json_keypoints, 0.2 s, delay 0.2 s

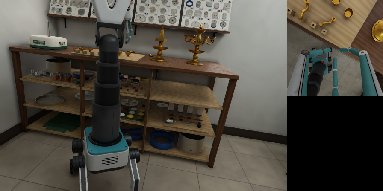R 358 -185 943, 16 -11 -98, -50 -87 2, 37, tips 0 -25 199, 22 13 200, -21 12 199. Base. Camera -947 172 1016, 87 -36 -33, -35 -93 10
{"arm": {"points": [338.5, -171.2, 1060.9, 371.8, -160.1, 942.7, 343.6, -209.2, 943.7], "thumb": [0.0, -24.6, 199.4], "index": [21.6, 12.6, 199.5], "middle": [-21.2, 12.4, 199.2]}, "base": [0.0, 0.0, 0.000]}

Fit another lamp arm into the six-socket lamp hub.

{"arm": {"points": [373.1, -97.2, 1042.6, 414.3, -88.9, 926.7, 385.4, -137.6, 926.7], "index": [21.7, 12.6, 199.5], "middle": [-21.2, 12.5, 199.1]}, "base": [0.1, 0.1, 0.000]}
